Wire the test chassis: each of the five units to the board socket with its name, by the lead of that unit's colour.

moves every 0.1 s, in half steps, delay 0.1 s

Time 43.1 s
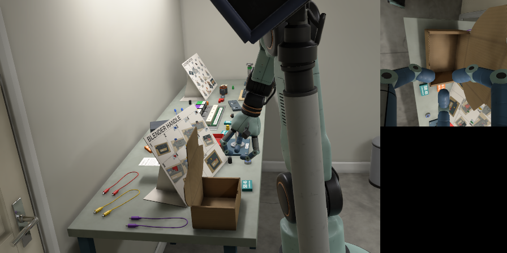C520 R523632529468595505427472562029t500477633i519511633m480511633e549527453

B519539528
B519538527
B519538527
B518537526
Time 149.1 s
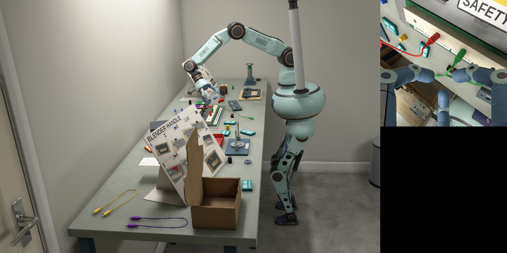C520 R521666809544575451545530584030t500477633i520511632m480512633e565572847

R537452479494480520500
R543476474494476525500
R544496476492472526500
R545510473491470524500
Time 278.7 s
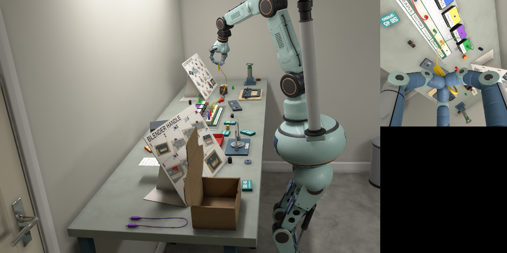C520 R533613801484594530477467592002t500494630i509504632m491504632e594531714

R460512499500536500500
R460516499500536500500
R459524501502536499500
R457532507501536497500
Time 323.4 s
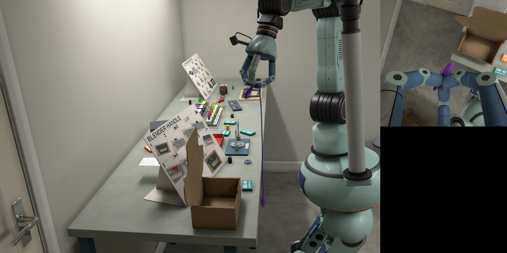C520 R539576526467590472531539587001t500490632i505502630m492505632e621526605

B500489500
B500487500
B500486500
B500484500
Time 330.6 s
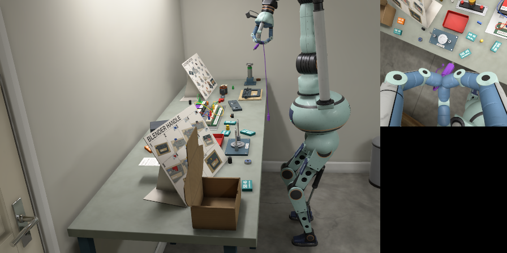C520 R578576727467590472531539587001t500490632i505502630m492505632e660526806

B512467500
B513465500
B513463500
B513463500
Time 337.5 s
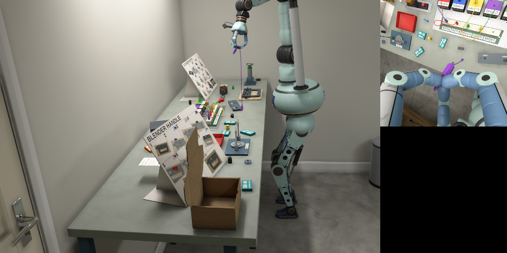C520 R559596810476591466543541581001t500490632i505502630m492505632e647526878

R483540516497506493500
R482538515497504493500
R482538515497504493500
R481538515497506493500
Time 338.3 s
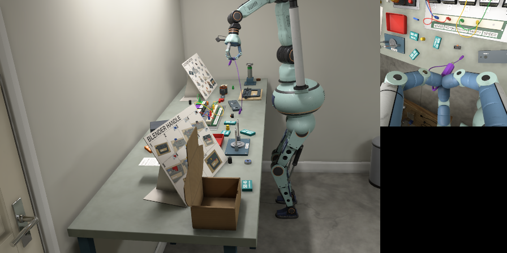C520 R552612816484592463553540575001t500490632i505502630m492505632e639527873

R483540516497506493500
R481540515497504493500
R481540515497504493500
R481540515497504493500
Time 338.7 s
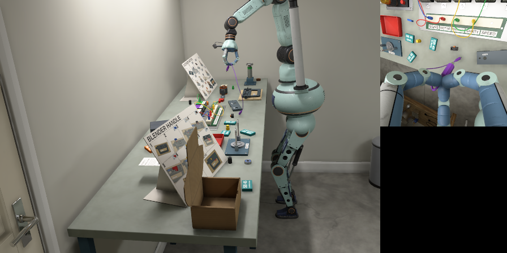C520 R548621820488591461558539572001t500490632i505502630m492505632e631528871

R483540516497506493500
R483540516495506494500
R482538515495504494500
R481538515497504493500
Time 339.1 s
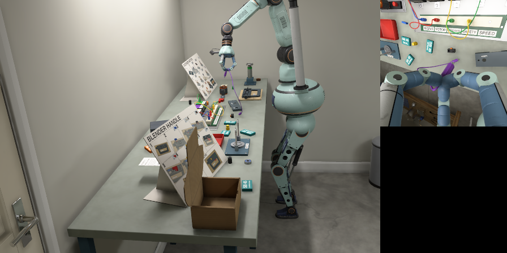C520 R545629823491590458562538569001t500490632i505502630m492505632e625530870

R481540515497506493500
R481540515497506493500
R482540515497504493500
R483540516497504493500
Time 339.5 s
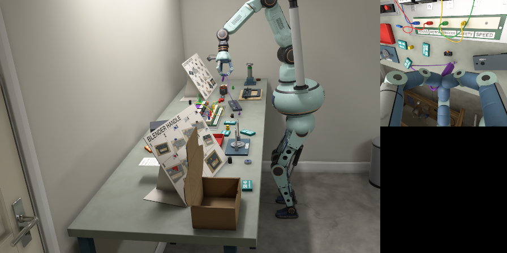C520 R541637826495590456567536565001t500490632i505502630m492505632e617532869

R483538516497504493500
R481538515497506493500
R481540515497506493500
R483540516497504493500
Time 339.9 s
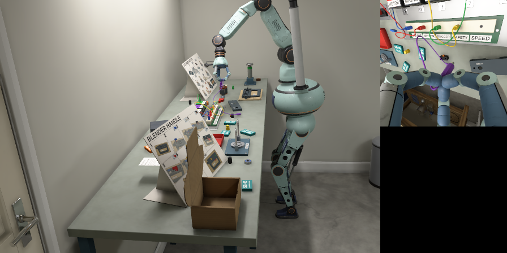C520 R537646829498589454571534562001t500490632i505502630m492505632e608536869

R483540516495504494500
R482538515495506494500
R481540515497506493500
R481540515498504495500
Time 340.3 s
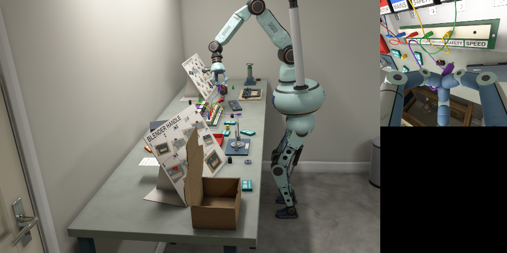C520 R534654833501587451575532558001t500490632i505502630m492505632e599541870

R482538515498504495500
R482538515497506493500
R483540516497506493500
R483540516497504493500
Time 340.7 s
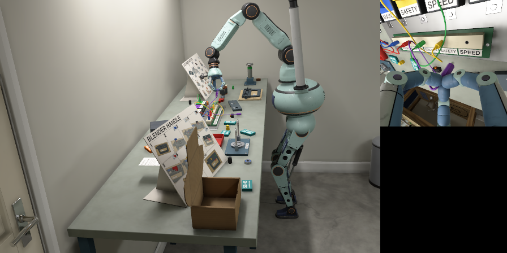C520 R530664837504585448579529554001t500490632i505502630m492505632e589549872

R481540515497504493500
R482538515495504494500
R486532513496504495500
R493518508
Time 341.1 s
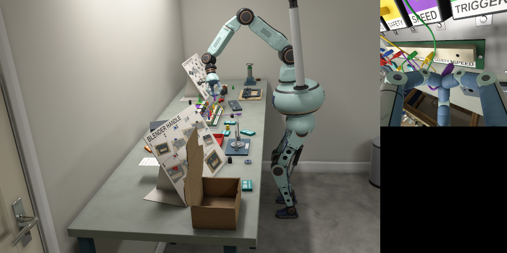C520 R526672840507583445582527551001t500490632i505502630m492505632e582556874

R498506501500502500500
R500500500
hold
hold
R500508500
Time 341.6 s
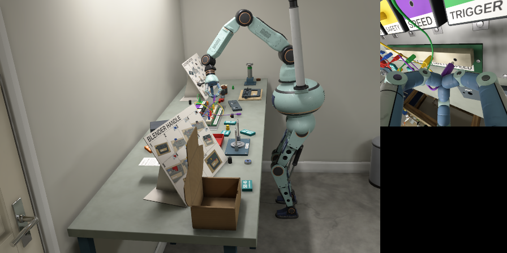C520 R526673840507583445582527550001t500490632i505502630m492505632e581557875

R500514500
R504514498
R506512495
R507510492
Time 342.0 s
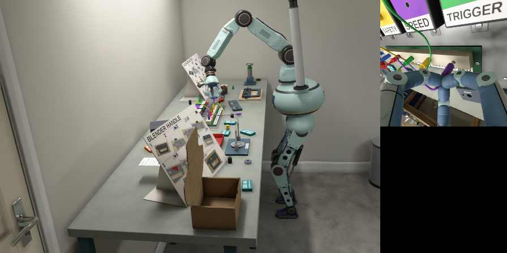C520 R526675840507583445582527550001t500490632i505502630m492505632e580558875

R507510492
R503508497
R500508500
R498508501t500505497i495497497m507496495
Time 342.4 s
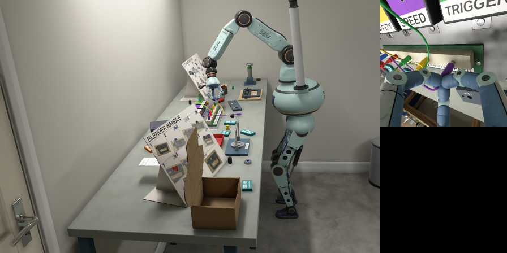C520 R527677839507583445582527550001t500490632i505502630m492505632e580558874

R498506501501500497500t500506496i494497496m508495494
Rt500507496i493497496m509495494
R499504498500500500500
hold
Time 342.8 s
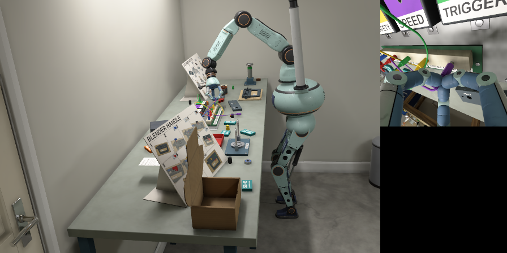C520 R527677839507583445582526550001t500490632i505502630m492505632e579559874

hold
R499508498t500508495i491495494m511494492
R501512497t500511492i488493490m515491488
R501516497i487493489m515491487
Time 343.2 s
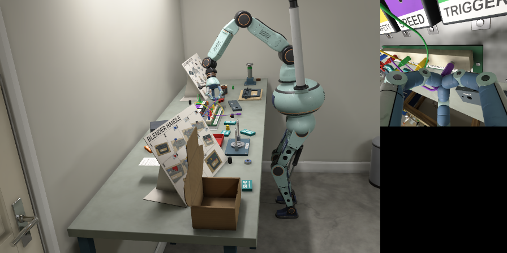C520 R527677839507583445582526550001t500490632i505502630m492505632e579559874

R500518500t500512492m516491487
R500520500
R497520499
R496520502
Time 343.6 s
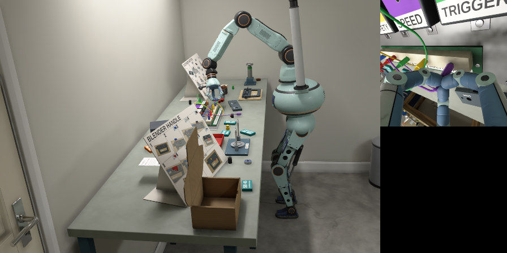C520 R528678839507583445582527550001t500490632i504502630m491505632e579559874

R495518502
R496512502
hold
hold
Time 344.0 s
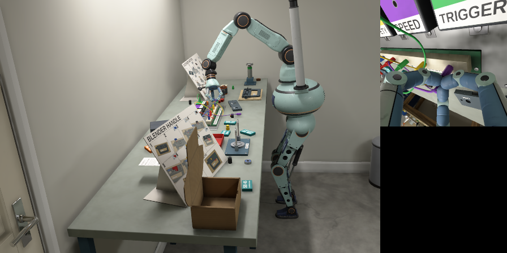C520 R527679839507583445582527550001t500489633i504502630m491504632e578561874

R502506499
R502500499
R504498498
R504496498
R502496499
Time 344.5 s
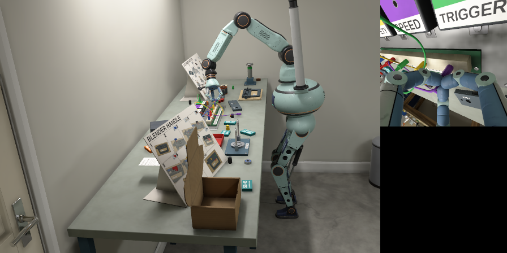C520 R527679839507583445582526550001t500490633i504502630m491504633e578560874

hold
Rt500508493i492496493m511494490
Rt500499497i503502499m501499496
Rt500493500i510506502m494504499
R500498500t500491500i511507502m492504500
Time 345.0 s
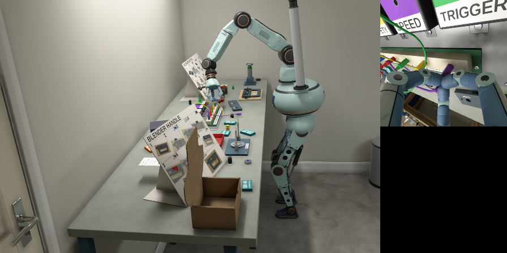C520 R527679839507583445582526550001t500489632i505503630m492505632e579560874

hold
R500500500t500497500m496502501
hold
hold
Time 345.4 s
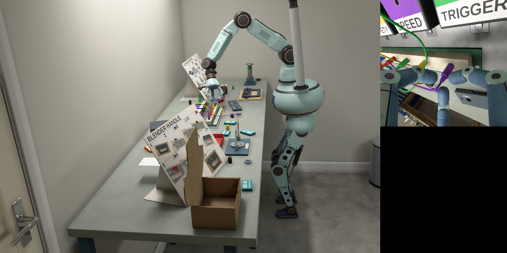C520 R527678839507583445582526550020t500482632i515509632m484509633e579560874

hold
R500486500t500495500i504502500m496503500
R500470500
R502462499
R502458499500498500500m498501500
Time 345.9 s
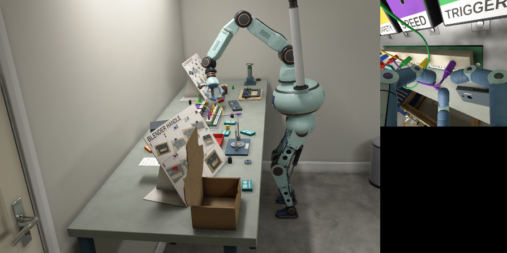C520 R527675839507583445582526550026t500478632i518510632m482511632e580558874

R503444497501496502500
R504430494502492505500
R513432485504482509500
R516442477504472514500
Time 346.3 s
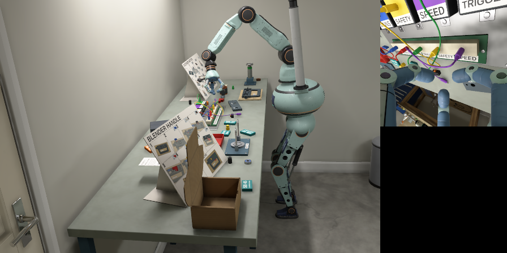C520 R527663838507584446580527553030t500477632i519511632m480512633e587551874

R519460474506468517500
R519480474507468516500
R519494474507466515500
R519500474507466515500
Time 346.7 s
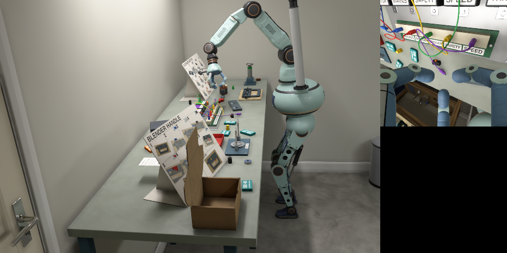C520 R531654833508587452563533571030t500477632i519511632m480512633e594545870

R519504474507466515500
R519504474507466515500
R517506475506464513500
R518506476505464511500
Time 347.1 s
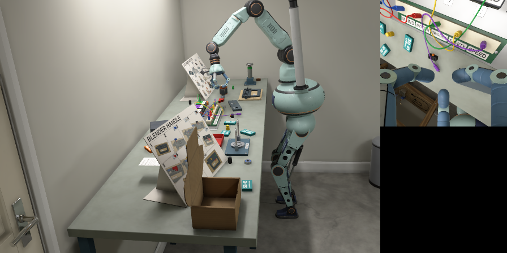C520 R536655827511591460535534587030t500477632i519511632m480512633e596544865

R518508476505464511500
R518508476507466510500
R518508476506464508500
R518508476505464506500
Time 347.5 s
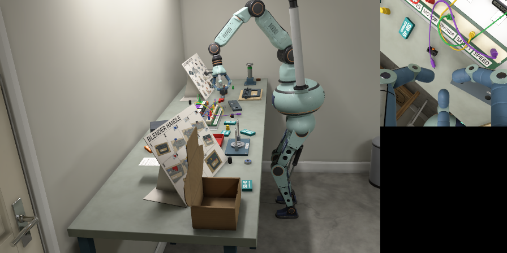C520 R540657822513594467508532594030t500477632i519511632m480512633e597544861

R516508477503464507500
R516508477503464507500
R517508479504464505500
R517506479503464503500
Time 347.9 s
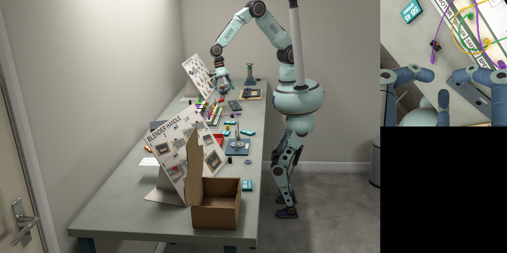C520 R543659817517595474480529594030t500477632i519511632m480512633e596545857

R514506478503462503500
R515506480503462501500
R515506480503462501500
R513504481502464499500
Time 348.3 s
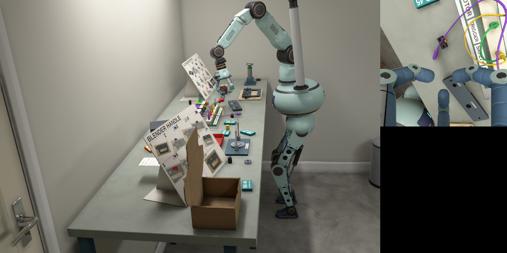C520 R547660813521596482454526585030t500477632i519511632m480512633e596546853

R515504480502462499500
R513504481501462497500
R514502483503462497500
R514502483502464495500
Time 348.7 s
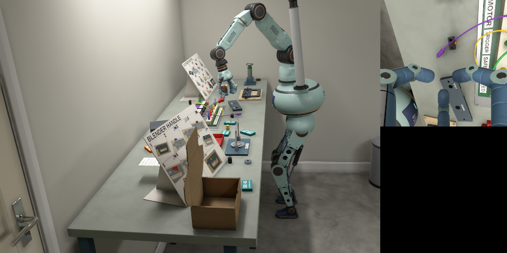C520 R549661810526596489435526571030t500477632i519511632m480512633e595548850

R514502483499464494500
R512502483499462494500
R510500484498462492500
R510500482498464492500
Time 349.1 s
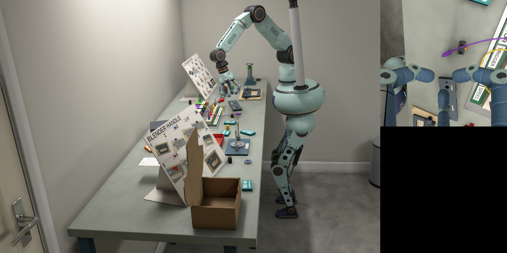C520 R553661806532595499417529547030t500477632i519511632m480512633e593552844

R510500484498466490500
R513498485497464488500
R511500486497464488500
R509500485497464488500
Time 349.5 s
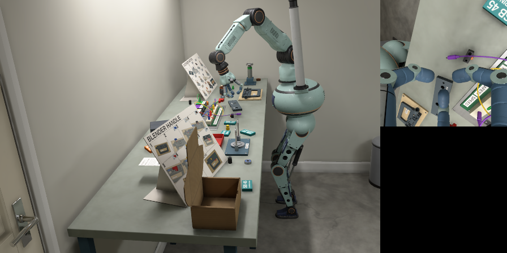C520 R555661803539592506410537523030t500477632i519511632m480512633e591556840

R510502484496464486500
R509504487495466485500
R509508487495466485500
R509512487495466485500
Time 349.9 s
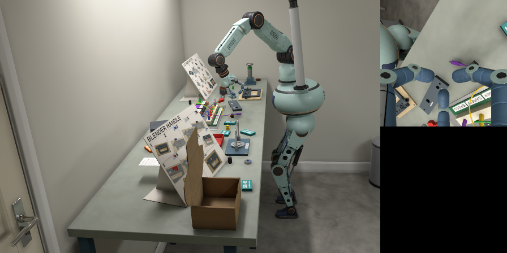C520 R557661800545588513411545501030t500477632i519511632m480512633e589560836

R509522487494466483500
R509534487493468481500
R508554488494472483500
R507568490494478487500
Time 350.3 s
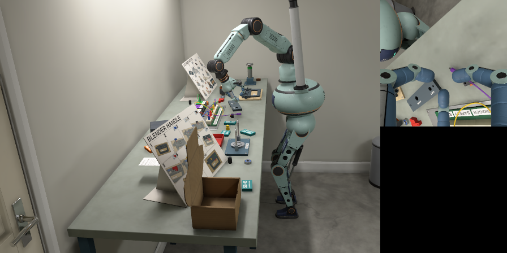C520 R560666797552582523422557475030t500477632i519511632m480512633e584571828

R504566494496486491500
R501548497498494496500
R500528500
hold
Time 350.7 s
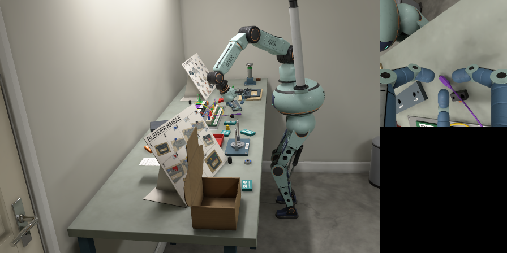C520 R560678796555580526428561467030t500477632i519511632m480512633e581578825

hold
hold
R498508514500504500500
R494518529498510501500
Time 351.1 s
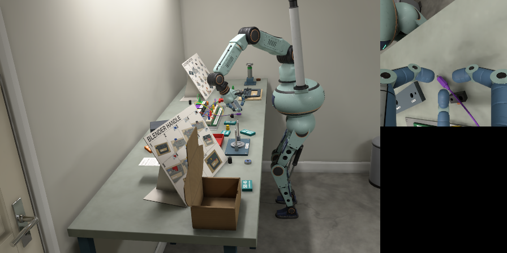C520 R560679797555580525427560467030t500477632i519511632m480512633e581579825

R492530536498512501500
R492536535500510500500
R494540525500506500500
R496536515500504500500
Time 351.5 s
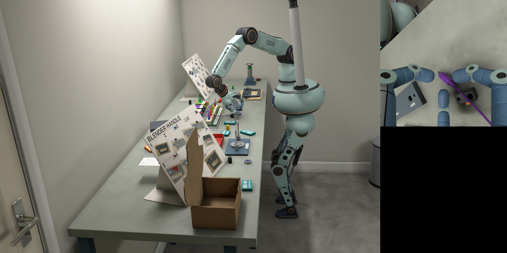C520 R559686804556580521425560472030t500477632i519511632m480512633e578579829

R499528507
R499518503
hold
hold
